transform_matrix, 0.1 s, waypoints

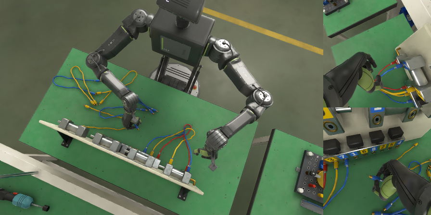R 535 -39 937, -1 53 -85, 73 -58 -37, 2, tips 17 35 106, 18 57 108, 7 46 62, -10 44 55, -22 42 51. L 558 314 1083, 29 -53 -80, 5 -82 57, 15, tips 17 -26 106, 17 -68 107, 6 -44 74, -10 -41 65, -21 -39 59. Base. Camera 642 158 2110, -22 -9 -97, -39 92 0
right matrix: 0.687 0.727 -0.007 0.535 0.620 -0.581 0.528 -0.039 0.380 -0.367 -0.849 0.937; gripper: 0.002; thumb: 0.017 0.035 0.106; index: 0.018 0.057 0.108; middle: 0.007 0.046 0.062; ring: -0.010 0.044 0.055; little: -0.022 0.042 0.051
left matrix: 0.956 0.047 0.290 0.558 0.202 -0.822 -0.533 0.314 0.213 0.568 -0.795 1.083; gripper: 0.015; thumb: 0.017 -0.026 0.106; index: 0.017 -0.068 0.107; middle: 0.006 -0.044 0.074; ring: -0.010 -0.041 0.065; little: -0.021 -0.039 0.059
base: 0.000 0.000 0.000

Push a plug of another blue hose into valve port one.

right matrix: 0.873 0.475 0.109 0.554 0.334 -0.745 0.578 -0.018 0.355 -0.468 -0.809 0.929; gripper: 0.000; thumb: 0.019 0.045 0.100; index: 0.020 0.046 0.102; little: -0.021 0.041 0.051
left matrix: 0.957 0.052 0.287 0.559 0.205 -0.820 -0.535 0.314 0.207 0.570 -0.795 1.083; index: 0.017 -0.069 0.107; little: -0.021 -0.040 0.059
